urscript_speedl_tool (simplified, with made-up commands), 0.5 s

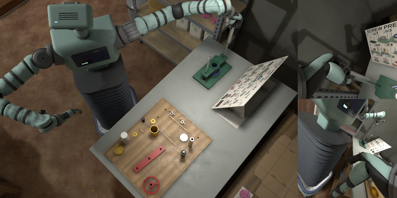R -503 1269 545, -8 96 26, 86 -7 51, 81, tips 13 -10 103, 18 89 104, 3 90 105. L 399 1078 968, 0 100 1, -95 0 -32, 14, tips 13 -26 104, 17 -52 105, 4 -53 105. Base. Camera 1447, -5 89 45, 100 6 0

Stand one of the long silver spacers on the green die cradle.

right: speedl(in_tool([0.000, 0.000, 0.000, 0.00, 0.00, 0.00]), a=5)
right: rq_move(0)
right: set_thumb([0.000, 0.000, 0.000])
right: set_index([0.000, 0.000, 0.000])
right: set_middle([0.000, 0.000, 0.000])
left: speedl(in_tool([0.001, -0.001, 0.047, 0.00, 0.01, 0.00]), a=5)
left: rq_move(254)
left: set_thumb([0.000, 0.000, 0.000])
left: set_index([0.000, 0.000, 0.000])
left: set_middle([0.000, 0.000, 0.000])
set_base([0.000, 0.000, 0.000])
